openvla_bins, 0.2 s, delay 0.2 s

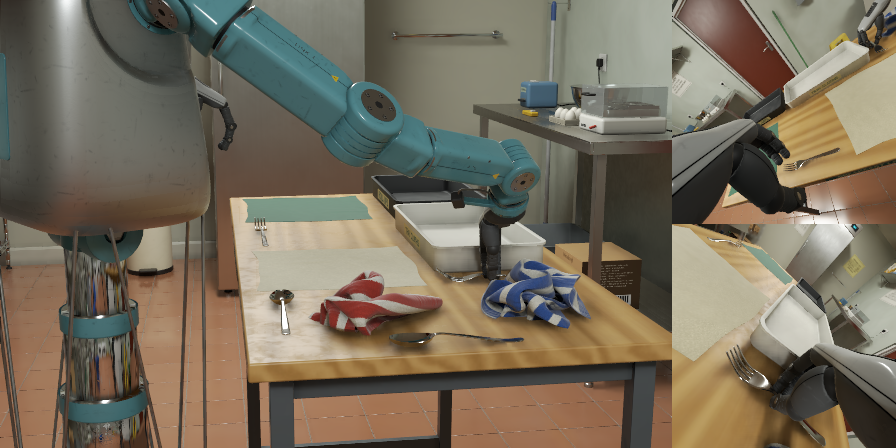R 263 81 1620, 1 98 21, 4 -21 98, 2, tips 15 39 124, 22 55 125, 4 56 125. L -248 -156 1869, 0 98 21, -87 10 -47, 45, tips 15 -17 124, 21 -77 125, 4 -77 125. Base. Camera 437, -1 -98 -21

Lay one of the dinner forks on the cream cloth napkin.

127 119 126 128 128 128 0 128 128 128 128 128 128 128 128 128 128 128 128 128 128 128 121 128 128 128 128 128 128 128 128 128 128 128 128
